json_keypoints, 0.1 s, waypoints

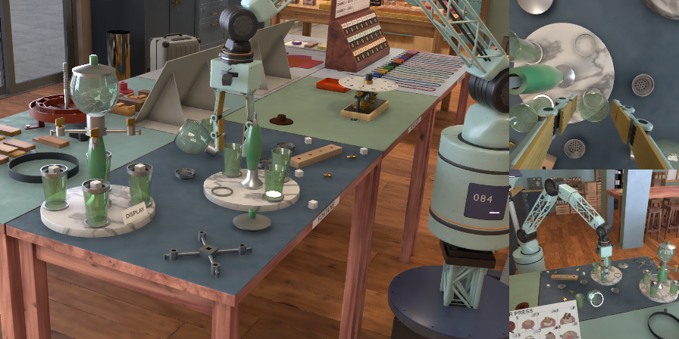R 395 -782 108, 1 0 -100, -33 -94 0, 71. Camera 2210 -547 738, -93 -9 -36, -11 99 5
{"arm": {"points": [394.2, -781.5, 228.2, 410.2, -739.3, 108.1, 379.8, -824.9, 108.3]}}

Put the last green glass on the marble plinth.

{"arm": {"points": [394.1, -781.6, 243.2, 409.8, -739.5, 123.0, 379.1, -825.1, 123.4]}}
